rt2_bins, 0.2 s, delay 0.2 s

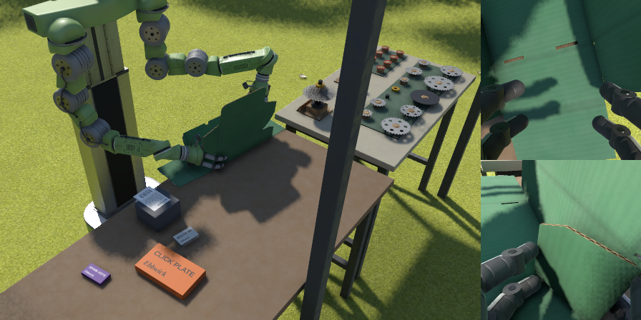R 521 106 813, 49 79 -36, 87 -49 12, 39, tips 18 -28 146, 18 28 147, -18 27 146, -18 -28 146. L 463 398 863, 2 -33 -94, -91 38 -15, 68, tips 19 43 146, 18 -41 146, -18 -40 147, -18 40 147. Base. Camera 1527 -985 2002, -49 60 -63, 77 64 1

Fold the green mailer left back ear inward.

0 128 128 128 128 128 128 182 128 128 128 128 128 128 128 128 128 128 128 128 145 132 123 118 141 169 152 128 124 128 128 133 127 128 133 128 128 123 128 128 128 128
